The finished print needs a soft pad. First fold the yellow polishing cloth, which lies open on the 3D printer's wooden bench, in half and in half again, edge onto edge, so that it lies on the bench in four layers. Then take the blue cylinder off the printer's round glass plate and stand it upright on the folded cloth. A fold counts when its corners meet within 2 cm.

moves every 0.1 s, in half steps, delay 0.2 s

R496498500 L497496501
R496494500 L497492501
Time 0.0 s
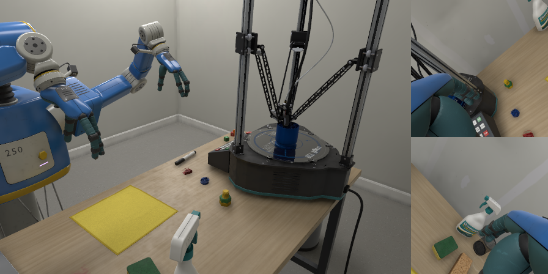C524 R427574411500600500581500442096t515488623i521606624m504606625e346549371 L467575527500600500419500558096t515512623i521394624m504394625e416581594

R498484499e502488501 L497484498e500486500
R498470499e502472501 L497472498e500472500
R496458500e502462501 L496458500e500462500
R496450500e502458501 L496448500e501456498
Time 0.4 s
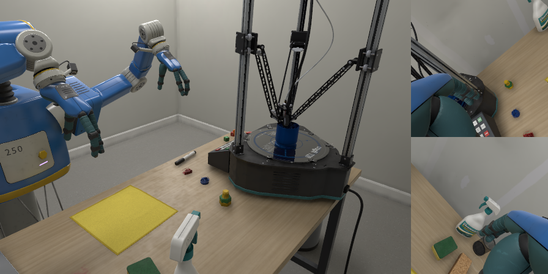C524 R427571410500600500581500442096t515488623i521606624m504606625e346546371 L467572527500600500419500558096t515512623i521394624m504394625e416578594

R497448501e502456504 L496446500e502452497
R497452501e502458501 L498450499e501456498
R497456498e502460501 L498456499e500458500
R497460498e501462498 L497460501e500462500
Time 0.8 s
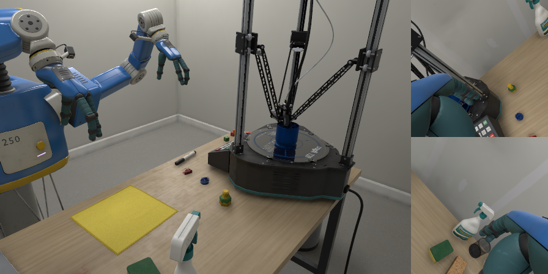C524 R427561411500600500581500442096t515488623i521606624m504606625e346537371 L467561527500600500419500558096t515512623i521394624m504394625e416568593

R497458501e502460501 L496458500e500462500
R497460501e502460501 L496458500e500462500
R496460500e502462501 L496458500e500460500
R497458498e501462498 L498458499e500460500
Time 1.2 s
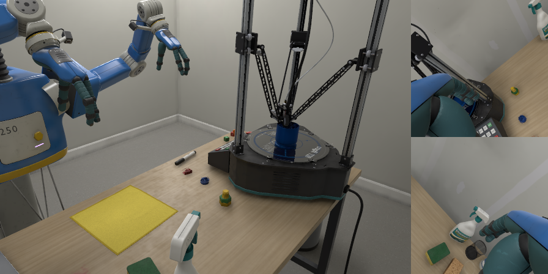C524 R427553411500600500581500442096t515488623i521606624m504606625e346528371 L467553527500600500419500558096t515512623i521394624m504394625e416560593

R497454498e502458501 L498454499e500458500
R498456499e502458501 L497456498e500458500
R497458501e502460501 L496458500e500460500
R496460500e503462499 L496458500e500462500
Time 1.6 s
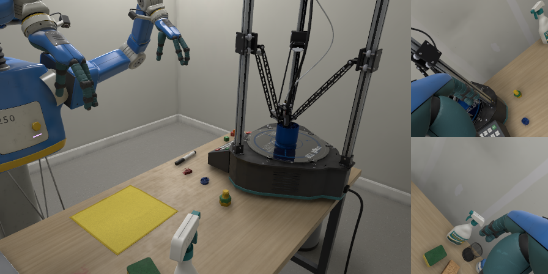C524 R427544410500600500581500442096t515488623i521606624m504606625e346519371 L467544527500600500419500558096t515512623i521394624m504394625e416551593

R496460500e501462498 L497460501e499460502
R497466498e501462498 L496466500e496464502
R496478500e501474498 L496478500e498476503
hold
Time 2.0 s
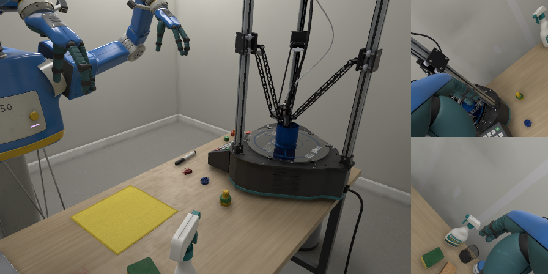C524 R427536411500600500581500442096t515488623i521606624m504606625e346511371 L467536527500600500419500558096t515512623i521394624m504394625e416543594

L498496499
hold
R498496499
hold
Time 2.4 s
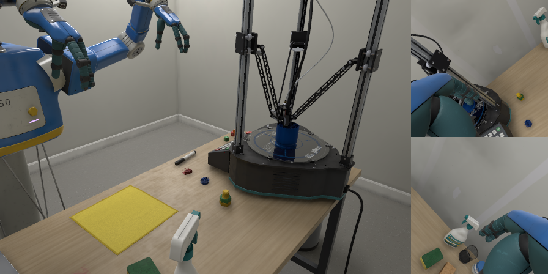C524 R427536411500600500581500442096t515488623i521606624m504606625e346510371 L467536527500600500419500558096t515512623i521394624m504394625e416542594

B500502500
B498509499
B496521499
B493534498
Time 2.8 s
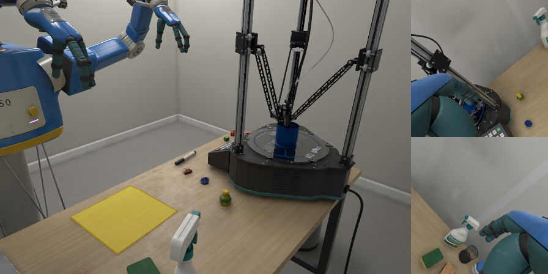C524 R427536411500600500581500442096t515488623i521606624m504606625e347510372 L467535527500600500419500558096t515512623i521394624m504394625e417542595

B491546497
B490555496
B489560496
B488562496
